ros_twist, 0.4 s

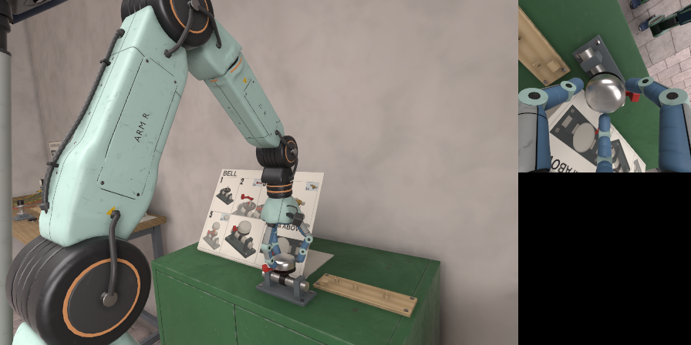R 409 18 92, 1 0 -100, -48 88 0, 63, tips 0 -39 147, 34 19 146, -34 20 147. Base. Camera -138 -377 387, 76 63 -13, 63 -77 -7

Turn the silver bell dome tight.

twist: {linear: {x: 0.000, y: 0.000, z: -0.007}, angular: {x: -0.02, y: -0.01, z: 2.02}}
gripper: {position: 0.052}
thumb: {thumb_x: 0.000, thumb_y: 0.015, thumb_z: 0.000}
index: {index_x: -0.009, index_y: -0.006, index_z: 0.000}
middle: {middle_x: 0.013, middle_y: -0.008, middle_z: 0.000}
cmd_vel: {linear: {x: 0.000, y: 0.000}, angular: {z: 0.000}}
